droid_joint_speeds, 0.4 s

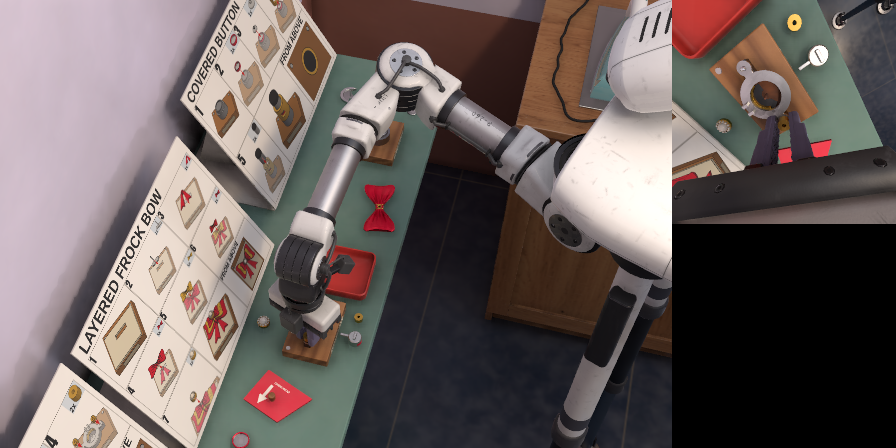R joints 9 101 -96 114 -82 80 15, 541 332 52, 0 -1 -100, -100 2 0, 14. Torso joints 631. Base. Camera -22 979 1550, 36 -46 -81, -81 -59 -2

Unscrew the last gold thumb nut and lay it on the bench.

[0.00, -0.09, 0.06, 0.00, -0.06, 0.10, -2.19, 1.00, 0.000, 0.000, 0.000, 0.000]
